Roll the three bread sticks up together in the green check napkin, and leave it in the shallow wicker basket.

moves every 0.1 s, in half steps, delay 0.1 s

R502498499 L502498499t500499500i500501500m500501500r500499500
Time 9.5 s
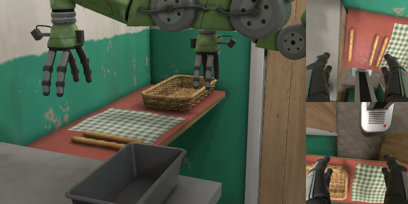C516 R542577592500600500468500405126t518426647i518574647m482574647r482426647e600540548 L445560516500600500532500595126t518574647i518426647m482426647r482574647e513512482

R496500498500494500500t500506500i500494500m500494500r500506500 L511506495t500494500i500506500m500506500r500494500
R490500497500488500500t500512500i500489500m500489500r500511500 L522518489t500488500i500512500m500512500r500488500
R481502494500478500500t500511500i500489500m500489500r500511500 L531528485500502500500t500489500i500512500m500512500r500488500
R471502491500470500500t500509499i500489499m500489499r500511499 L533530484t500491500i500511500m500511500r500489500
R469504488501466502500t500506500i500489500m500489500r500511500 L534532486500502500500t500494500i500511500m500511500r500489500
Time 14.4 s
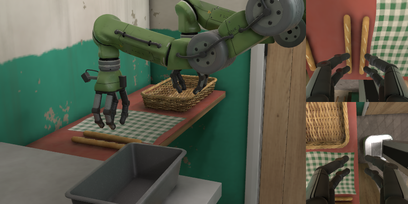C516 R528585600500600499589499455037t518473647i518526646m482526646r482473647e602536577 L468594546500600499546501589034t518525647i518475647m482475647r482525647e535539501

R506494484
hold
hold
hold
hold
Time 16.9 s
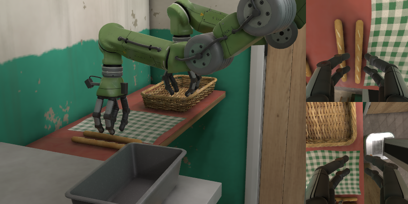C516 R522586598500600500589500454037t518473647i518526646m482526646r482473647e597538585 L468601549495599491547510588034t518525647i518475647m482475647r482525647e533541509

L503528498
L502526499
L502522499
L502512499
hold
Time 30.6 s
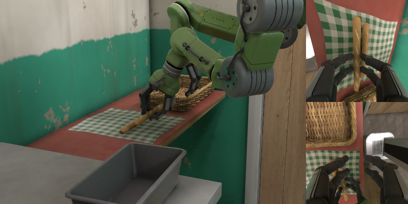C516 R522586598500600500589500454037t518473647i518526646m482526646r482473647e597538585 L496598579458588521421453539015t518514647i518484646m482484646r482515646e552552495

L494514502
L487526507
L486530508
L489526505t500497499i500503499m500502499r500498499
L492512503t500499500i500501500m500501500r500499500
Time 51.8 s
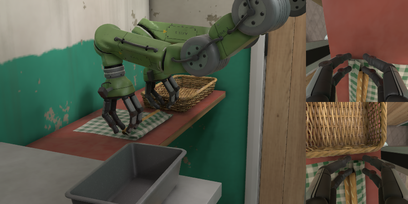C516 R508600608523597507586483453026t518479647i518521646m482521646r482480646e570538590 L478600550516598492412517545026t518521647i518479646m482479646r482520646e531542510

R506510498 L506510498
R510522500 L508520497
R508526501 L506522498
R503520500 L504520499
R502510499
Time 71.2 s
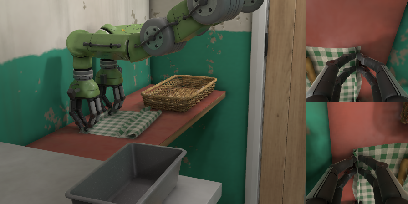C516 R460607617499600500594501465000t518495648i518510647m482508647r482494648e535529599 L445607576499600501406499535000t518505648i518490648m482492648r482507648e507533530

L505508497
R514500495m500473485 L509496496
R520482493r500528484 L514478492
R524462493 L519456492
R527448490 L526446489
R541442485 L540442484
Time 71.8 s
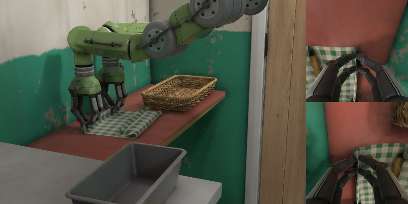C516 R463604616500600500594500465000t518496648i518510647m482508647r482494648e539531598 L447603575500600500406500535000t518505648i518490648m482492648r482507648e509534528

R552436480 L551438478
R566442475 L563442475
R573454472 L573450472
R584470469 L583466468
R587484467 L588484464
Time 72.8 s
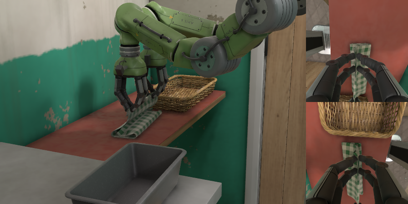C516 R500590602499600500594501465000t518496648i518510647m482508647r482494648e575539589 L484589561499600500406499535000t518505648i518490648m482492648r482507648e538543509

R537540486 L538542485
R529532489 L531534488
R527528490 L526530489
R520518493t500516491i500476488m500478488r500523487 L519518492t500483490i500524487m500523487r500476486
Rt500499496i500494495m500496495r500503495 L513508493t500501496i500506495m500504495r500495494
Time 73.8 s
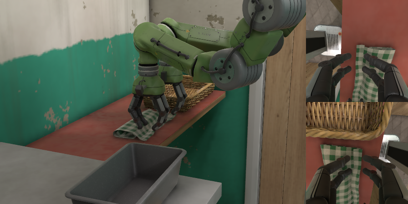C516 R511602598500600500594500465035t518474647i518525647m482525647r482475647e587544586 L496601556500600500406500535035t518526646i518475646m482475646r482525646e548549500

R509470496t500499500i500502500m500502500r500498500 L508468494
R496464491t500492500i500509500m500508500r500492500 L503464483t500499500r500499500
R477472482499500498500t500485500i500515500m500515500r500486500 L493476463
R452484471t500483500i500518500m500518500r500483500 L484494440
R429498460t500484500i500517500m500517500r500483500 L477508423
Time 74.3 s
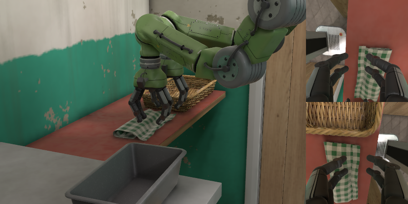C516 R511596596500600500594500465053t518465647i518534647m482534647r482466647e586542586 L496595552500600500406500535042t518529647i518471647m482471647r482529647e549547498

R421506455 L476510429
R424506456 L484510447
R440504464 L492504471
R458502476 L499502488
R478502486 L502498496
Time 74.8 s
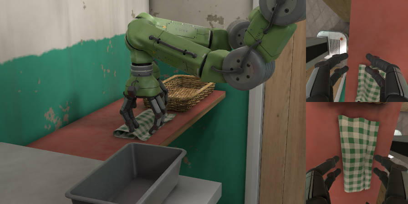C516 R491596585502600500594499465085t518449647i518550647m482550647r482449647e568541585 L491597537500600500406500535042t518529647i518471647m482471647r482529647e554547494

hold
hold
hold
R500498500
hold
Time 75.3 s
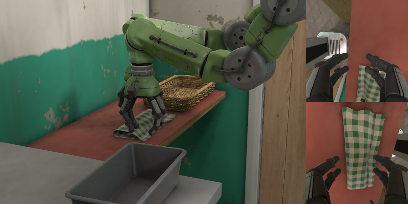C516 R488597583501600500594499465085t518449647i518551647m482550647r482449647e565541585 L491596537500600500406500535042t518529647i518471647m482471647r482529647e554547494

hold
R503502500t500502500
R500510500501504502500
R500518500500506503500t500506500i500494500m500494500r500506500
R500528500500504503500t500502500i500499500m500498500r500502500
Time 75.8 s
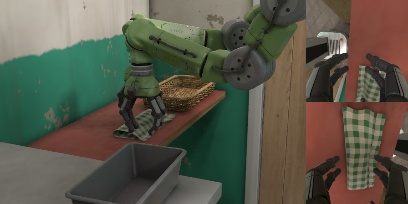C516 R488598583501600500593499464084t518451647i518551647m482550647r482449647e565541585 L491597537500600500406500535042t518529647i518471647m482471647r482529647e554547494

R503536500t500500499i500499500
R502536499t500503500i500494500m500494500r500506500
R502528499t500502500i500496500m500496500r500504500
R502518499t500503501i500496500m500495500r500504500
R503512500t500503500i500495500m500495500r500505500
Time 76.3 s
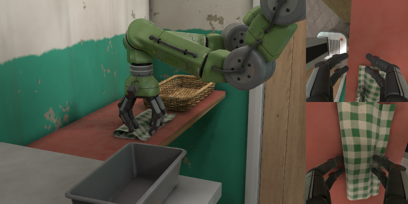C516 R488606583500600500592500462074t518455647i518545647m482544647r482455647e565544585 L491597537500600500406500535042t518529647i518471647m482471647r482529647e554547494

Rm500495500
Rt500504500m500495500r500505500
Rt500505500i500495500m500495500r500505500
Rt500505500i500495500m500495500r500505500
Rt500505500i500495500m500495500r500505500
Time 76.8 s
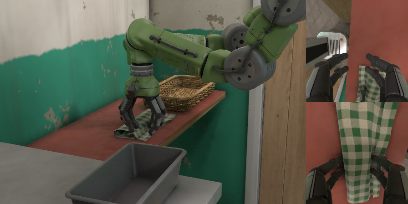C516 R488607583500600499592500462067t518460647i518542647m482541646r482461647e565544585 L491596537500600500406500535042t518529647i518471647m482471647r482529647e554547494

Rt500505500i500495500m500495500r500505500
R503502500t500505500i500495500r500505500
R503500500t500505499r500505499
Rt500506499
Ri500500501m500500501r500500499
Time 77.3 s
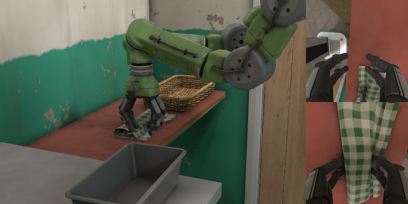C516 R488607583500600499592500462060t518464647i518540646m482540647r482464647e565544585 L491597537500600500406500535042t518529647i518471647m482471647r482529647e554547494

Rt500504500i500502500m500503500
Rt500504500
Rt500504501
Rt500504500
Rt500505500
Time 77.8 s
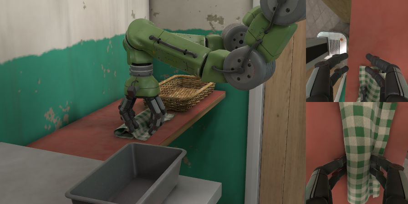C516 R487607583500600500592500462052t518471647i518539646m482539646r482464646e565544585 L491597537500600500406500535042t518529647i518471647m482471647r482529647e554547494

Rt500506499
Rt500505500
Rt500505500
Rt500505500
Rt500505500
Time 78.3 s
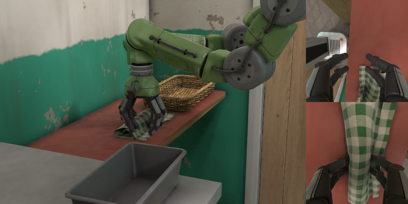C516 R488607583500600500592500462046t518477647i518539646m482539646r482464646e565544585 L491597537500600500406500535042t518529647i518471647m482471647r482529647e554547494

Rt500505500
Rt500505500
Rt500506499
Rt500506499
Rt500506499
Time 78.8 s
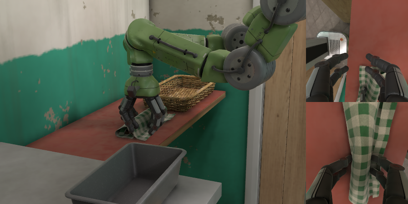C516 R488607583500600500592500462040t518484647i518540646m482539646r482464646e565544585 L491597537500600500406500535042t518529647i518471647m482471647r482529647e554547494

hold
Rt500506499i500499500
Rt500502499i500497500m500497500r500502500
Rt500506498i500491500m500491500r500508500
R502498499
hold
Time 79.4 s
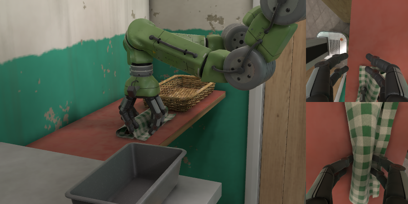C516 R488607583500600500592500462040t519486647i518542646m482540646r482466646e565544585 L491597537500600500406500535042t518529647i518471647m482471647r482529647e554547494

Rt500507497i500491499m500492499
Rt500508497i500491499r500502499
Ri500491499m500494499r500502499
hold
Rr500501500
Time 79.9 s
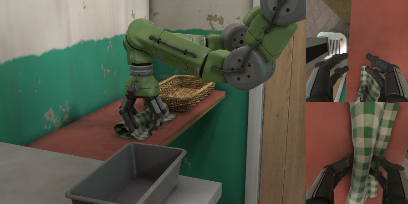C516 R488607583500600500592500462037t519486647i518540646m482535646r482472645e565544585 L491597537500600500406500535042t518529647i518471647m482471647r482529647e554547494

R503498500
R503496500
hold
Rt499508497
R502498499t499507499i500494500m500498500r500499501
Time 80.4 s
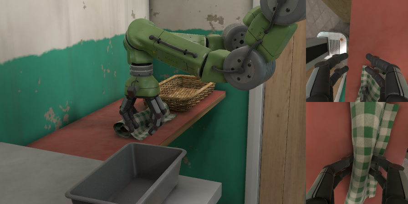C516 R488607583499600500592500462036t519487647i518539646m482534646r482473645e565544585 L491597537500600500406500535042t518529647i518471647m482471647r482529647e554547494

hold
Rt500507498i500493500m500497500r500499500
Rt500507497i500492499m500496499r500501499
hold
Rr500501500
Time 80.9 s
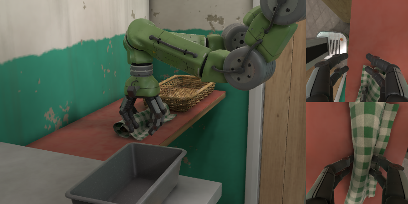C516 R488607583499600500592500462036t518488648i518539647m482534646r482473646e565544585 L491597537500600500406500535042t518529647i518471647m482471647r482529647e554547494

Rm500496500
Rt500508498
R503498500500502500500t500507498
R504498499499506498500t500499499i500492500r500499501
R508498497498510497500t500488499m500497500r500497501
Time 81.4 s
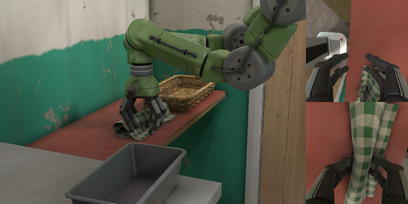C516 R488607583500600500592500461036t519487648i518539646m482533646r482474646e565544585 L491597537500600500406500535042t518529647i518471647m482471647r482529647e554547494

R510500497498512497500t500483499i500492500r500496501
R509500499498510497500t500485499i500494500
R506500498498506497500t500491499i500496500
Rt500497499i500498500
Rt500501500
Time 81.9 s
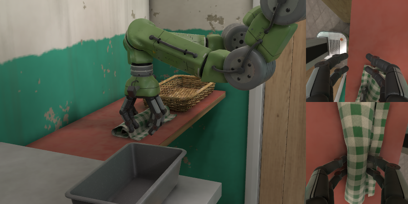C516 R489607582503600498589497454046t519469647i518531647m482531646r482470647e565544585 L491597537500600500406500535042t518529647i518471647m482471647r482529647e554547494

Rt500501500
hold
hold
R501498502
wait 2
Rt500501500i500499500m500499500r500501500
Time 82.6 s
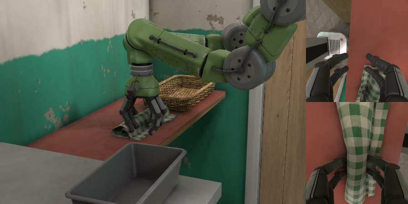C516 R489607583503600497589496454045t519469646i518530647m482531646r482470647e565544585 L491597537500600500406500535042t518529647i518471647m482471647r482529647e554547494

Rt500505500i500495500m500495500r500505500
hold
Rt500505500i500495500m500495500r500505500
R503500500t500505500i500494500m500495500r500506500
Rt500505500
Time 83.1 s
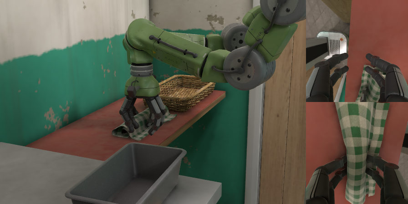C516 R489607583503600497589496454040t519473647i518529647m482528647r482471647e565544585 L491597537500600500406500535042t518529647i518471647m482471647r482529647e554547494

Rt500506499i500498499r500507499
Rt500507499m500494499r500502499
Rt500507499m500494499
Ri500498499m500498499
Rt500504498i500493498m500494498r500508498
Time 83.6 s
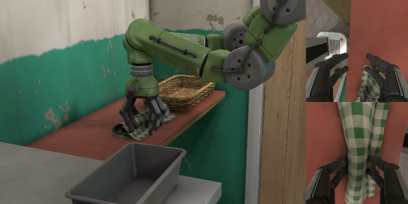C516 R489607583503600497589496454038t519476647i518530647m482527647r482473647e565544585 L491597537500600500406500535042t518529647i518471647m482471647r482529647e554547494

Rt500506498i500490498m500491498r500511498
hold
hold
hold
Ri500492499
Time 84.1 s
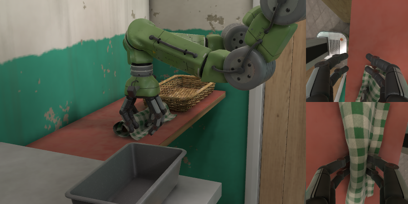C516 R489607583503600497589496454034t519478647i518528646m482526647r482476647e565544585 L491597537500600500406500535042t518529647i518471647m482471647r482529647e554547494

hold
hold
Rm500492498r500508498
hold
hold
R502494499
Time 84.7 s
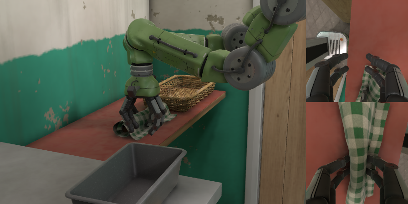C516 R489607583503600497589496454034t519477647i518527647m482525647r482476647e565544585 L491597537500600500406500535042t518529647i518471647m482471647r482529647e554547494

R502488499
R503480500
R503472500
R502464499
R502458499
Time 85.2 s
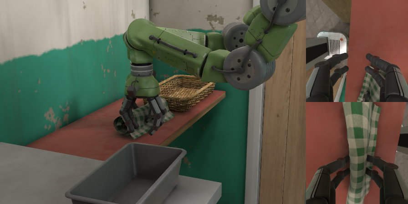C516 R489602583503600497589497454034t519477647i518527647m482525647r482476647e565543585 L491597537500600500406500535042t518529647i518471647m482471647r482529647e554547494

R502458499
R503464500
R503478500
hold
R500498500
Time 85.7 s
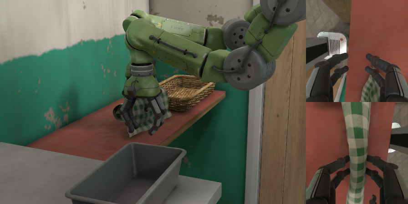C516 R490594583503600497589497454034t519477647i518527647m482525647r482476647e565540585 L491597537500600500406500535042t518529647i518471647m482471647r482529647e554547494

hold
hold
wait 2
R503472500
R504446502
R507428513
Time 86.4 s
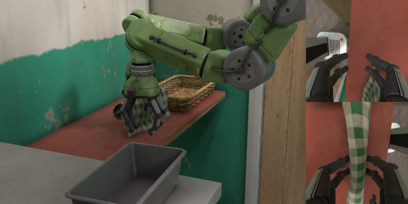C516 R489592583503600497589496454034t519477647i518527647m482525647r482476647e564539585 L491597537500600500406500535042t518529647i518471647m482471647r482529647e554547494

R511424526502500499500
R521436554
R531458581501498502500
R537480599
R538492605
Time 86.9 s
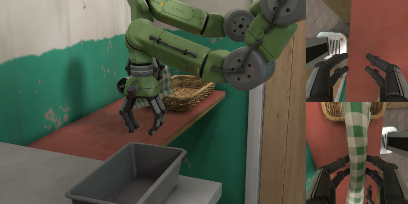C516 R493576594502600498589498454034t519477647i518527647m482525647r482476647e567532588 L491597536500600500406500535042t518529647i518471647m482471647r482529647e554547494

R538498605
R538500605503498500500
R538500605
R538500605 L502500499
R537500604503500500500
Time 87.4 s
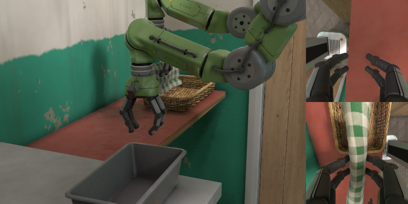C516 R503575623501600498589498455034t519477647i518527647m482525647r482476647e571531594 L491597537500600500406500535042t518529647i518471647m482471647r482529647e554547494

R537500604
R537502604503498500500
R537506599
R531516584
R523526567504500502500
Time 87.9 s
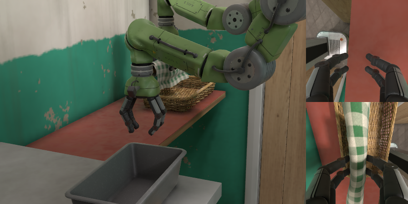C516 R512576651500600499590499456034t519477647i518527647m482525646r482476647e570529604 L491597537500600500406500535042t518529647i518471647m482471647r482529647e554547494

R517532547
R512528531
R508516514
hold
hold
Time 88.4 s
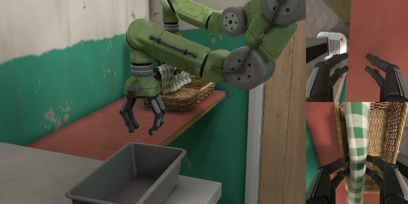C516 R516583663500600500590500456034t519477647i518527647m482525646r482476647e570532609 L491597537500600500406500535042t518529647i518471647m482471647r482529647e554547494

hold
R502498499
R502498499
hold
hold
hold
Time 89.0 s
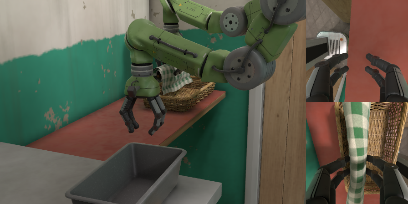C516 R516583663500600500590500456034t519477647i518527647m482525646r482476647e570532608 L491597537500600500406500535042t518529647i518471647m482471647r482529647e554547494

hold
R503510500
R506522501
R504538499
R506546498
R514544492
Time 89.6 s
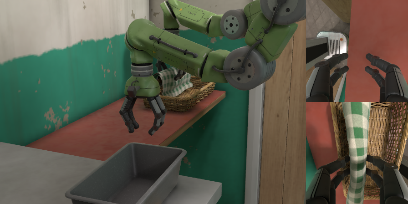C516 R517590663500600500590500456034t519477647i518527647m482525646r482476647e570534608 L491597537500600500406500535042t518529647i518471647m482471647r482529647e554547494

R523536488500500500500
R533528481
R539524479
R539526479
R536528482
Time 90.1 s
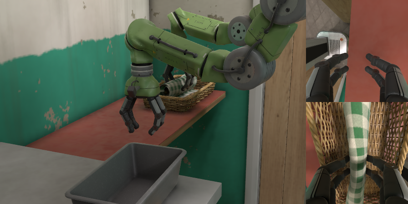C516 R524599660500600500590500456034t519477647i518527647m482525646r482476647e576539604 L491597537500600500406500535042t518529647i518471647m482471647r482529647e554547494

R530526483
R522520486
R514512492
R509506496
hold
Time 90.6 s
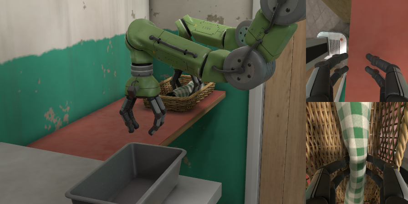C516 R530604657500600500590500456034t519477647i518527647m482525646r482476647e581541599 L491597537500600500406500535042t518529647i518471647m482471647r482529647e554547494

hold
hold
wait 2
R500498497
hold
Ri500493498
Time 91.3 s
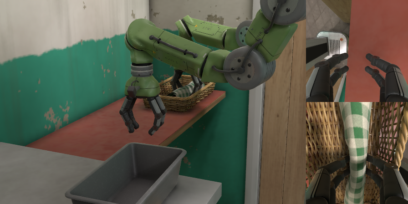C516 R531605657500600500590500456034t519477647i518527647m482525646r482476647e581542598 L491597537500600500406500535042t518529647i518471647m482471647r482529647e554547494

hold
hold
hold
hold
hold
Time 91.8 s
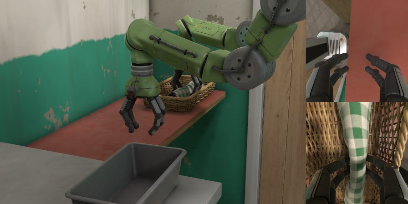C516 R531605657500600500590500456033t519477647i518526646m482525646r482476647e581542598 L491597537500600500406500535042t518529647i518471647m482471647r482529647e554547494

hold
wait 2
R497500500
R494500502t500502499i500496499m500496499r500504498
R494500502t500494500i500504500m500504500r500495500
R492498503t500486500i500511500m500512500r500487500
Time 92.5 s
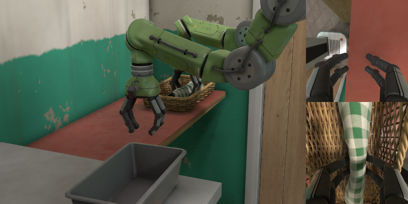C516 R530605657500600500590500456034t519477647i518527646m482525646r482476647e581542599 L491597537500600500406500535042t518529647i518471647m482471647r482529647e554547494

R492498503t500485500i500512500m500514500r500485500
R494496502
R497482500r500494500
R500468500r500498500
R502460499
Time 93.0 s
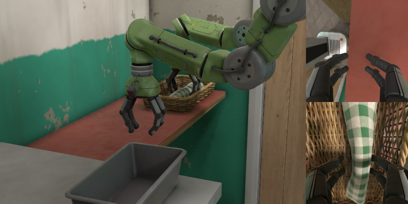C516 R528602658500600500590500456061t519461647i518538646m482539646r482461647e579541600 L491597537500600500406500535042t518529647i518471647m482471647r482529647e554547494

R502456499
R502448499
R502438499
R503432498
R503430498
